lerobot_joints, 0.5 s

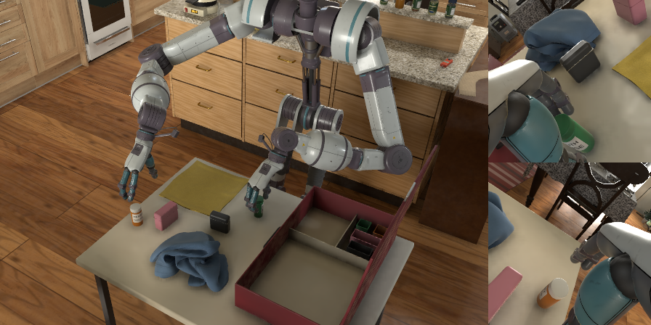R joints 59 50 -57 100 -141 66 -134, 749 -269 150, 0 0 -100, 100 0 0, 119, tips 21 -14 152, 30 130 154, 6 130 155. L joints 23 31 -40 126 7 -85 44, 518 82 67, 0 1 -100, -100 9 0, 60, tips 21 -18 153, 30 -98 154, 6 -98 154. Torso joints 553. Base. Camera 1819 787 1360, -69 -41 -60, -52 86 1
{"right_j1.pos": 59.1, "right_j2.pos": 49.7, "right_j3.pos": -56.6, "right_j4.pos": 99.5, "right_j5.pos": -140.9, "right_j6.pos": 66.2, "right_j7.pos": -134.0, "right_grip.pos": 100, "right_thumb_x.pos": 21.3, "right_thumb_y.pos": -13.6, "right_thumb_z.pos": 151.9, "right_index_x.pos": 30.0, "right_index_y.pos": 129.6, "right_index_z.pos": 153.6, "right_middle_x.pos": 5.7, "right_middle_y.pos": 130.3, "right_middle_z.pos": 154.5, "left_j1.pos": 23.0, "left_j2.pos": 31.2, "left_j3.pos": -40.1, "left_j4.pos": 125.6, "left_j5.pos": 7.3, "left_j6.pos": -84.8, "left_j7.pos": 44.1, "left_grip.pos": 50, "left_thumb_x.pos": 21.3, "left_thumb_y.pos": -17.8, "left_thumb_z.pos": 153.2, "left_index_x.pos": 29.8, "left_index_y.pos": -98.1, "left_index_z.pos": 154.4, "left_middle_x.pos": 6.2, "left_middle_y.pos": -97.8, "left_middle_z.pos": 154.2, "t1.pos": 552.6, "forward.pos": 0.0, "left.pos": 0.0, "turn_left.pos": 0.0}

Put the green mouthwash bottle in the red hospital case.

{"right_j1.pos": 59.1, "right_j2.pos": 49.7, "right_j3.pos": -56.6, "right_j4.pos": 99.5, "right_j5.pos": -140.9, "right_j6.pos": 66.2, "right_j7.pos": -134.0, "right_grip.pos": 100, "right_thumb_x.pos": 21.2, "right_thumb_y.pos": -13.5, "right_thumb_z.pos": 151.9, "right_index_x.pos": 30.0, "right_index_y.pos": 129.5, "right_index_z.pos": 153.6, "right_middle_x.pos": 5.7, "right_middle_y.pos": 130.2, "right_middle_z.pos": 154.5, "left_j1.pos": 23.4, "left_j2.pos": 30.9, "left_j3.pos": -40.3, "left_j4.pos": 125.1, "left_j5.pos": 7.1, "left_j6.pos": -84.7, "left_j7.pos": 43.9, "left_grip.pos": 40, "left_thumb_x.pos": 21.3, "left_thumb_y.pos": -24.8, "left_thumb_z.pos": 153.2, "left_index_x.pos": 29.8, "left_index_y.pos": -93.1, "left_index_z.pos": 154.3, "left_middle_x.pos": 6.3, "left_middle_y.pos": -92.8, "left_middle_z.pos": 154.2, "t1.pos": 552.6, "forward.pos": 0.0, "left.pos": 0.1, "turn_left.pos": 0.0}
